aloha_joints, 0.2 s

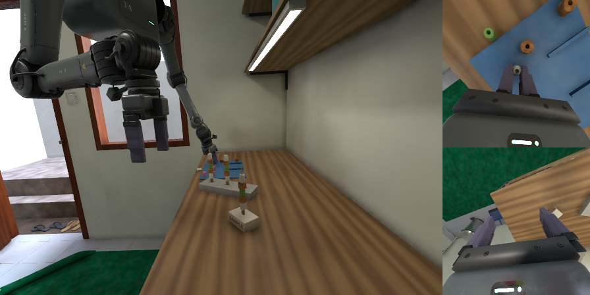R joints -33 -5 9 131 5 -98 -14, 239 -290 298, 0 0 -100, 0 100 0, 94. L joints -19 49 -41 70 2 -29 -69, 177 532 31, 22 31 -92, 82 -57 0, 18. Torso joints 733. Base. Camera 488 -696 394, -20 96 -21, 98 20 -6
[-0.338, 0.857, -0.718, 1.214, 0.041, -0.505, -1.200, 0.19, -0.570, -0.082, 0.149, 2.293, 0.081, -1.717, -0.252, 1.00, 0.733, 0.000, 0.000, 0.000]

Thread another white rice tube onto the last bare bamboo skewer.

[-0.391, 0.922, -0.696, 1.365, 0.034, -0.589, -1.166, 0.17, -0.569, -0.083, 0.150, 2.293, 0.081, -1.717, -0.253, 1.00, 0.733, 0.000, 0.000, 0.000]
